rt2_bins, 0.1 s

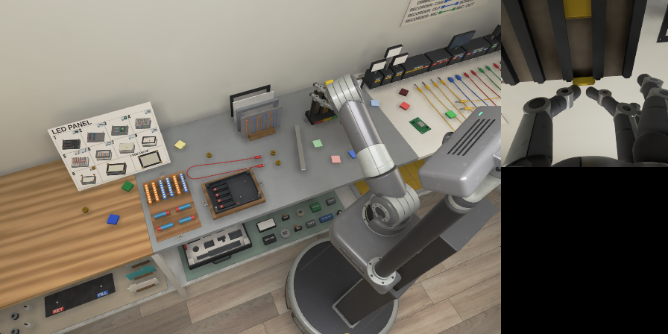R 632 -340 217, 96 -28 4, 28 95 12, 8, tips 0 -19 175, 30 100 173, 0 13 176, -30 101 173. Base. Camera -49 676 1334, 43 -33 -84, -62 -79 0

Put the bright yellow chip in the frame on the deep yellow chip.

0 128 128 129 129 131 128 223 128 122 129 128 134 124 128 134 129 128 134 124 128 128 128
